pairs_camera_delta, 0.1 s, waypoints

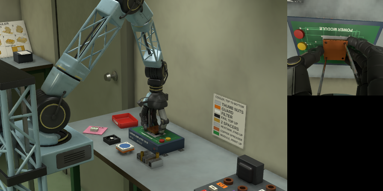R 57 147 2139, 1 95 32, -57 -26 78, 54, tips 0 -40 175, 30 37 178, 0 38 178, -30 38 178. Camera 896, 0 -95 -32

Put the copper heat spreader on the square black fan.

position x=+0 y=-10 z=-3 rotation rx=+0.2 ry=-0.2 rz=-0.3 grip=-15 thumb thumb_x=+0 thumb_y=+24 thumb_z=-7 index index_x=+0 index_y=-14 index_z=-3 middle middle_x=+0 middle_y=-14 middle_z=-3 ring ring_x=+0 ring_y=-14 ring_z=-3
